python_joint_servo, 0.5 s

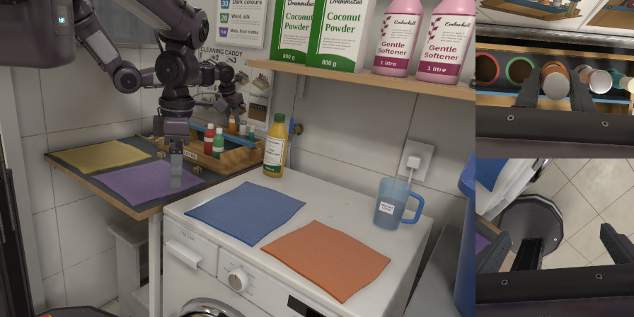R joints 95 56 -111 121 -74 -6 153, 385 -222 1044, 0 0 -100, 0 -100 0, 110. L joints 29 16 10 66 -1 -77 26, 636 461 989, 29 24 -93, 64 -77 0, 32. Torso joints 900. Base. Camera 367 -879 1321, 21 91 -35, 98 -19 8
right.servo_j([1.654, 0.986, -1.934, 2.104, -1.291, -0.108, 2.666])
right.gripper.move(0.110)
left.servo_j([0.499, 0.285, 0.175, 1.154, -0.025, -1.342, 0.452])
left.gripper.move(0.032)
torso.move(0.900)
base.move(0.000, 0.000, 0.000)

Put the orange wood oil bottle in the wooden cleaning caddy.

left.servo_j([0.497, 0.283, 0.170, 1.129, -0.021, -1.315, 0.453])
left.gripper.move(0.030)
